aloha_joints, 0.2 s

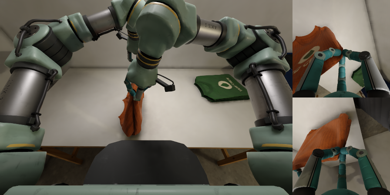R joints 103 16 -71 120 -114 108 130, 366 41 1101, 13 28 -95, -54 82 17, 0, tips 0 -10 144, 6 2 142, -4 7 142. L joints 105 14 -84 79 -136 115 27, 616 45 1101, 36 1 -93, 93 2 36, 3, tips 0 10 144, 9 -4 143, -9 -2 143. Torso joints 341. Base. Head 0 48. Camera 106 0 1373, 67 0 -75, 0 -100 0
[1.828, 0.252, -1.465, 1.376, -2.365, 1.999, 0.471, 0.02, 0.000, 0.010, 0.144, 0.009, -0.004, 0.143, -0.009, -0.002, 0.143, 1.800, 0.281, -1.242, 2.090, -1.997, 1.887, 2.277, 0.00, 0.000, -0.010, 0.144, 0.006, 0.002, 0.142, -0.004, 0.007, 0.142, 0.341, 0.000, 0.000, 0.000, 0.001, 0.836]

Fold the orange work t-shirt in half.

[1.808, 0.227, -1.467, 1.375, -2.382, 1.984, 0.502, 0.06, 0.000, -0.006, 0.134, -0.014, 0.008, 0.127, 0.012, 0.007, 0.128, 1.765, 0.329, -1.238, 2.139, -2.007, 1.866, 2.274, 0.07, 0.000, 0.007, 0.134, -0.013, -0.008, 0.127, 0.014, -0.008, 0.127, 0.341, 0.000, 0.000, 0.000, -0.001, 0.836]
